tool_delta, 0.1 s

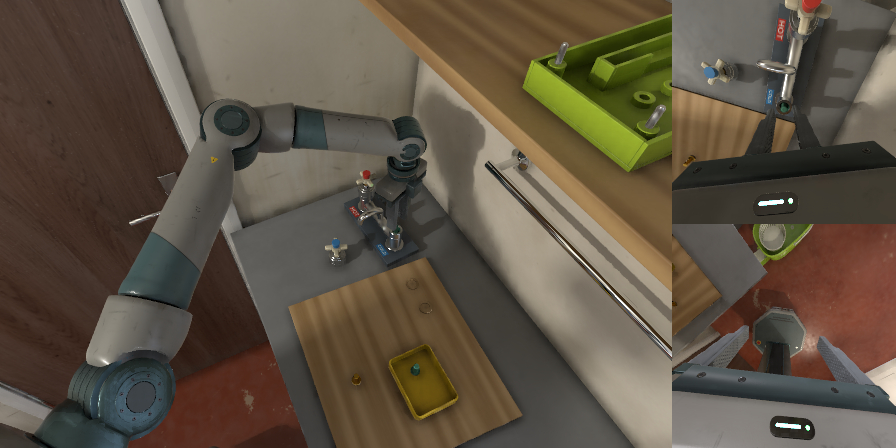R -136 628 -161, 0 100 0, -36 0 -93, 128. L 111 828 643, 0 100 0, 68 0 74, 32. Camera 956, -4 79 61, 100 5 0

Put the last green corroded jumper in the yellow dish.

R500500500500500500500 L500500517500500500500
